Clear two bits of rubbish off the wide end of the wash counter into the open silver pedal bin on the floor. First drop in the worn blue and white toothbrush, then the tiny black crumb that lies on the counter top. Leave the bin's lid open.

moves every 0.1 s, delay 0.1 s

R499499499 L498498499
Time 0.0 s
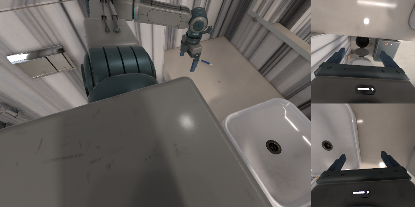C560 R675635233500600500534500406110e596613204 L536633386500600500534500406110e447563385 E570560

E491498
E468492
E436484
E403475
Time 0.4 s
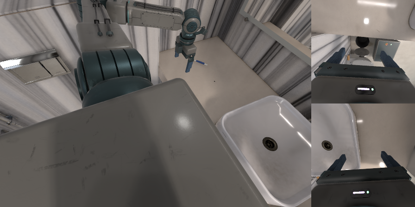C559 R674635246500600500541500409110e598614211 L525633389500600500541500409110e436564381 E566559

L498498498 E377469
E363465
E361464
E373467
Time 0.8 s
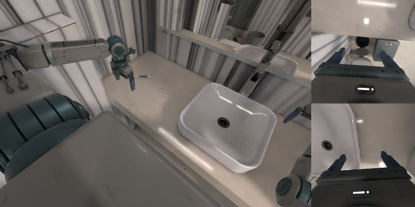C552 R644638330500600500581500441110e595616262 L443635380500600500581500441110e370567329 E536551

E397474
E431483
hold
hold
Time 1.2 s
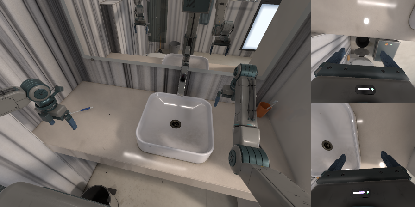C546 R589640381500600500598500480110e573619298 L386638343500600500598500480110e340569266 E512545

hold
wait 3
R501498499 L500498499501500500493
R502496500503500501500 L497497507503501498500
R502492502505500501500 L493496518507502496486
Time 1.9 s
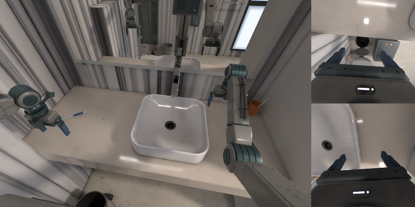C545 R584640383500600500599500483110e571619300 L382638340500600500599500483110e339569261 E510545

R503486504509500502500 L489494530511504494500
R503480507512500503500 L485493540515505492479
R504472510516500503500 L482491548517507490500
R505464514518500504500 L479490553520507490493
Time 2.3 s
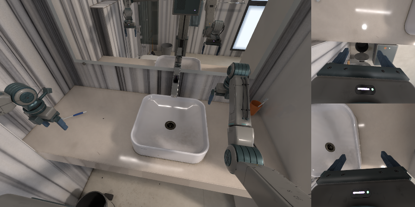C545 R585637385498600508599503483110e572620299 L379637348506599509598496480089e339567261 E510545

R506451518521500504500 L478489557521507490500
R508440522521500505500 L476488559522507490493
R509436522519500504500 L475487561522508491500
R509437521516500504500 L473487563522508492494
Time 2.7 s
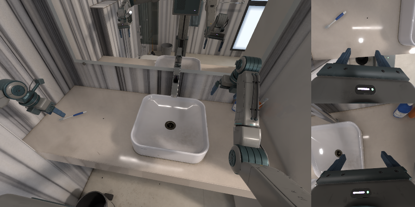C545 R586623391494596529598511485110e576619299 L372634367519594529595490470075e341576262 E510545

R508444518512500503500 L472487565520508494500
R508450516510500502500 L471487565519508495493
R507458513507500501500 L471487565517508497500
R505465510505500501500 L472487565515507498496
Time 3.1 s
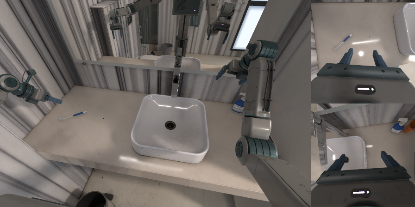C545 R589604397491590543598516487110e581611304 L362630387530583547591490459062e349594271 E510545

R504472507503500501500 L474488561513506499500
R504479505502500501500 L477489555511506500500
R503487502 L481490546509505501500
R502492500 L485491538507504502500
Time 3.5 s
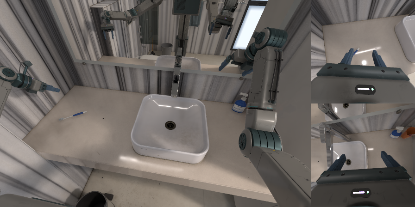C545 R590595400490588547598518488110e582605307 L352627407536574557587495452058e362600291 E510545

L490492528505503502500
L493493519503502501500
hold
hold
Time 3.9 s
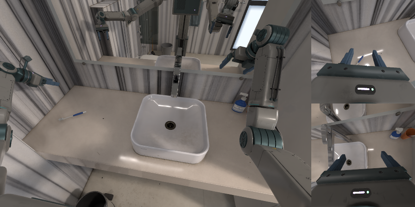C545 R590593401490587548598518488110e582604307 L347625418537571560585499448058e369595304 E510545

L501498500
hold
hold
hold
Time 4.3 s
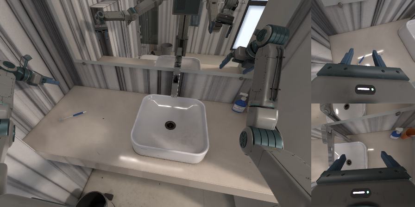C545 R590593401490587548598518488110e582604307 L347625420537571560585500448058e370594307 E510545

hold
hold
R502498497 L502497497
L502496496
L502496496
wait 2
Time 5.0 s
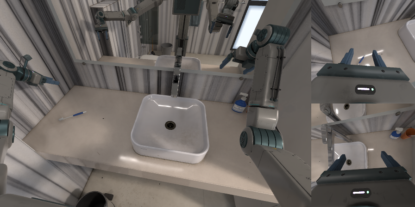C545 R590593401490587548598518488110e583604307 L347624419537571560585500448058e370594306 E510545

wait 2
R501500498 L501500498
R501504498e500505501 L501503498e502505503
R501510498e500510501 L501509498e502511503
R501516498e500516501 L502515498e502517503
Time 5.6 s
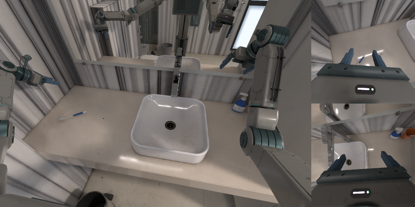C545 R590593400490587548598518488110e583604307 L347624419537571560585500448058e370594306 E510545

R501520499e500521501 L501520498e502521503
R501526499e499525500 L501525498e502525503
R501531499e499529499 L501530498e503528503
R501533499e499531499 L501531498e503528503
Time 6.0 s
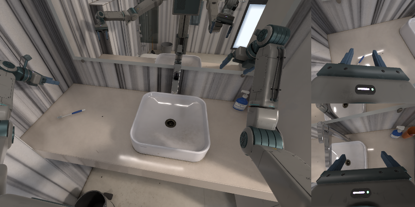C545 R590593400490587548598518488110e583604307 L347624419537571560585500448058e370594306 E510545

R501532498e499530499 L502531498e503529503
R501529498e499529500 L502528498e503528503
R501527498e499528501 L501527498e503527503
R501527499e499527501 L501526498e503527504
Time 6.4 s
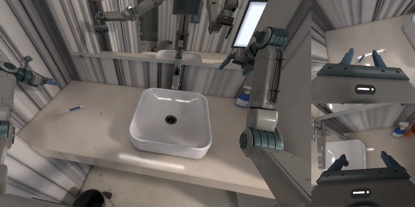C545 R590595400490587548598518488110e582605307 L347626419537571560585500448058e370595306 E510545

R501526499e500526501 L501525499e502527504
R501526499e500527501 L501526499e502527503
R501527499e499528501 L501527499e502528503
R501529498e499529500 L501528498e502528503
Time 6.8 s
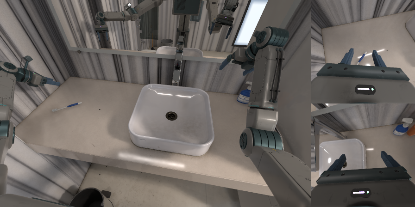C545 R590594401490587548598518488110e583605307 L347626419537571560585500448058e370595306 E510545

R501528498e499528500 L501527498e502528503
R501528498e499528500 L501527498e502527503
R501526499e499527501 L501525498e502527503
R501527499e499527501 L501526498e502528503
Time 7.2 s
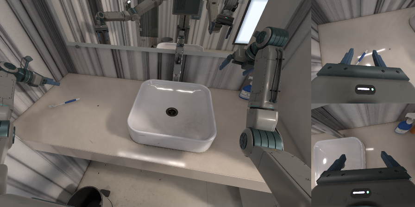C545 R590595400490587548598518488110e582605307 L347626419537571560585500448058e370595306 E510545

R501527499e499528501 L501526498e502528503
R501528499e499528501 L501527499e502528503
R501528499e499528501 L501527499e502528503
R501528498e499529500 L501528499e502528503
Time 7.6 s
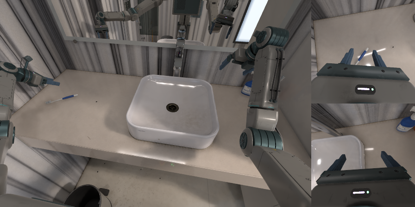C545 R590594401490587548598518488110e582605307 L347626419537571560585500448058e370595306 E510545

R501529498e499529500 L501528498e502528503
R501527498e499528500 L501526498e502528502
R501527499e499528501 L501526498e502528502
R501527499e499528501 L501526498e502528503
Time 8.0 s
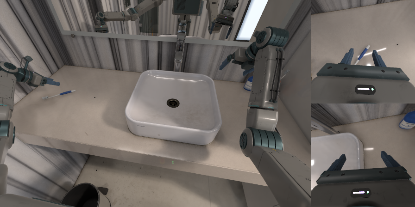C545 R590595401490587548598518488110e582605307 L347626419537571560585500448058e370595306 E510545

R501528499e499528501 L501527499e502528503
R501526499e499528501 L501525499e502528503
R501523499e499526502 L501522499e501527503
R500518499e499521502 L501517498e501522502
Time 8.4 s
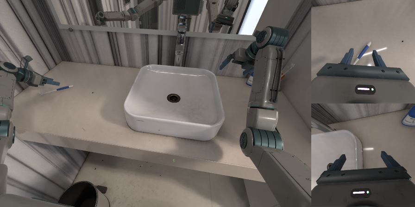C545 R590594401490587548598518488110e583605307 L347626419537571560585500448058e370595306 E510545

R500512498e499514502 L501511498e501515502
hold
R501502498
hold
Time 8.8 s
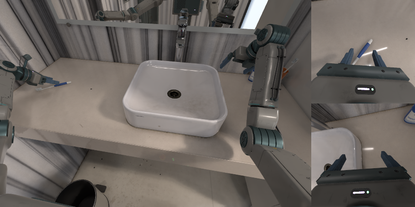C545 R590593401490587548598518488110e583604308 L347624419537571560585500448058e370594306 E510545

hold
L501500500
L501502501
L501503501
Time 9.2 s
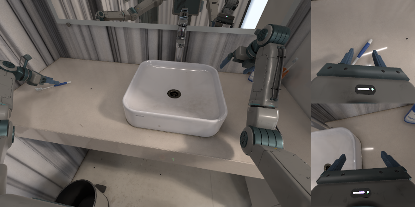C545 R590593401490587548598518488110e583604308 L347624419537571560585500448058e370594306 E510545

L501504501
L501505502
L501506502
L501505502501500501500
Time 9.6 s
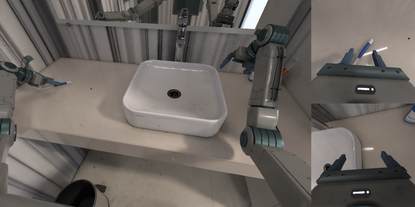C545 R590593401490587548598518488110e583604308 L347626420537571560585500448058e371594308 E510545

L501505502
L501505502
L501505502
L502505501
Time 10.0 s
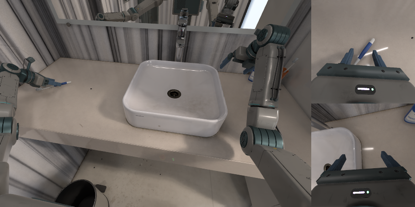C545 R590593401490587548598518488110e583604308 L347629421537571560585501448058e372594309 E510545

L502506500
L501506499
L501506498
L501505498
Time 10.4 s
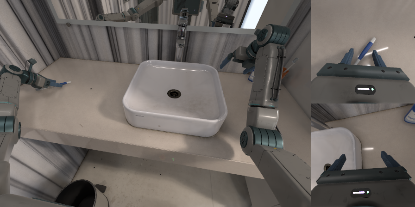C545 R590593401490587548598518488110e583604308 L347631422537571560585501447058e373594310 E510545

L501506498
L501498499
L501498498
hold
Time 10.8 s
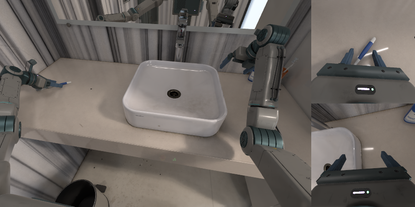C545 R590593401490587548598518488110e582604308 L347631422537570561585500448058e373594310 E510545

hold
L501498498
hold
L501498498500500500495
hold
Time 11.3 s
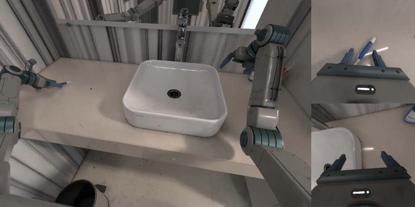C545 R590593401490587548598518488110e582604308 L347631422537571561585501448058e373594310 E510545

hold
L500498499500500500495
hold
L501498499500500500495
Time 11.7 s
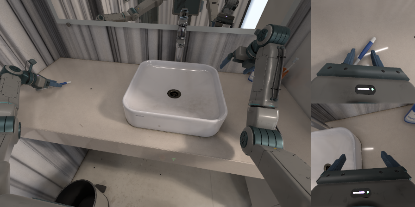C545 R590593401490587548598518488110e582604308 L347631422537571560585500448048e373594310 E510545

hold
L501498498500500500495
L501498498
L501498498500500500495
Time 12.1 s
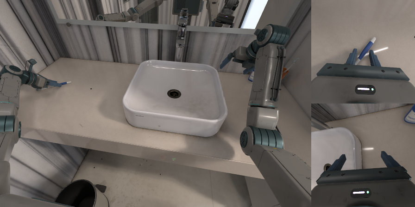C545 R590593401490587548598518488110e583604308 L347631422537571560585500448038e373593310 E510545

hold
L501498498500500501495
hold
L501498498500500500495
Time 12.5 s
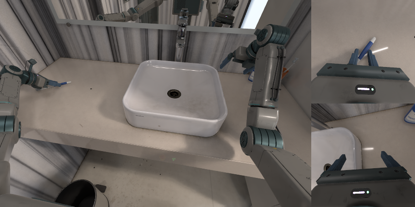C545 R590593401490587548598518488110e582604308 L347631422537571560585500447028e373593310 E510545

hold
L501498499500500500495
hold
L501500499500500500495
